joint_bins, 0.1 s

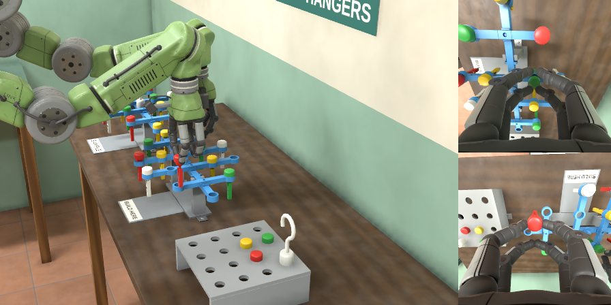R joints -3 -23 67 75 106 163 19, 444 -180 1033, 0 -1 -100, -1 100 -1, 19, tips 18 -17 147, 18 18 146, -18 6 143, -18 -6 143. L joints -19 11 43 52 130 134 -31, 548 41 986, 0 0 -100, 100 1 0, 3, tips 18 9 147, 18 -9 147, -18 -10 147, -18 9 147. Torso joints 839. Base. Camera 76 -1335 1584, 34 84 -41, 93 -38 0

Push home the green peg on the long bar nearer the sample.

124 130 124 130 128 128 132 9 128 128 128 128 128 128 128 128 128 128 128 128 128 128 128 128 128 128 128 5 128 128 128 128 128 128 128 128 128 128 128 128 128 128 128 128
